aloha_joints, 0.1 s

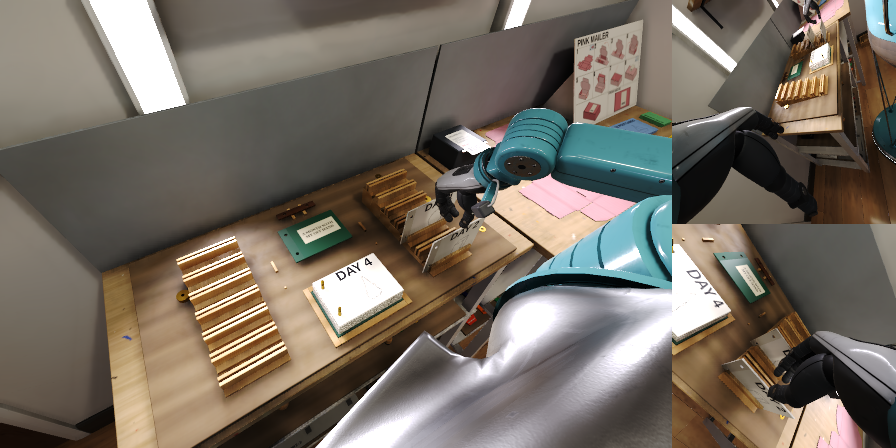R joints 108 122 -112 136 54 -67 26, 262 -501 958, -21 -18 -96, 97 -17 -18, 14, tips 15 32 125, 22 61 126, 4 61 125. L joints 61 95 -53 124 114 -59 -36, 361 330 1055, 0 0 -100, -49 87 0, 96, tips 15 12 123, 21 -106 124, 4 -106 125. Torso joints 333. Base. Head -42 48. Camera 117 -53 1388, 50 -45 -74, -67 -74 0
[1.060, 1.650, -0.920, 2.158, 1.993, -1.028, -0.634, 1.00, 0.015, 0.012, 0.123, 0.021, -0.106, 0.124, 0.004, -0.106, 0.125, 1.880, 2.129, -1.960, 2.373, 0.950, -1.169, 0.452, 0.15, 0.015, 0.032, 0.125, 0.022, 0.061, 0.126, 0.004, 0.061, 0.125, 0.333, 0.000, 0.000, 0.000, -0.738, 0.831]

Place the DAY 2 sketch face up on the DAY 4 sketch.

[1.066, 1.645, -0.935, 2.155, 1.985, -1.025, -0.634, 1.00, 0.015, 0.012, 0.123, 0.021, -0.106, 0.124, 0.004, -0.106, 0.125, 1.920, 2.294, -2.083, 2.352, 0.824, -0.947, 0.403, 0.15, 0.015, 0.031, 0.124, 0.022, 0.061, 0.126, 0.004, 0.061, 0.125, 0.336, 0.000, 0.000, 0.000, -0.738, 0.831]
